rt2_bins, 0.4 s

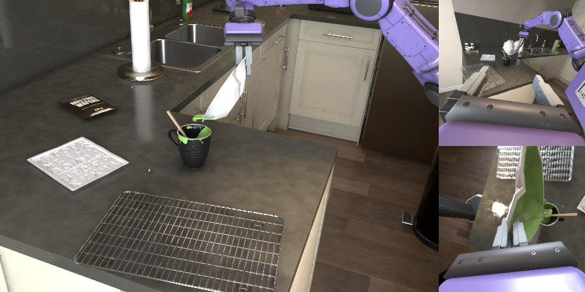R 483 -535 265, 15 51 -85, 94 -33 -3, 12. L 393 105 310, 26 -96 -7, -96 -26 -6, 94. Camera 985 447 645, -36 -80 -48, -92 39 4

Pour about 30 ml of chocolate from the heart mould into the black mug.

0 130 126 130 132 133 128 228 128 128 128 128 128 128 0
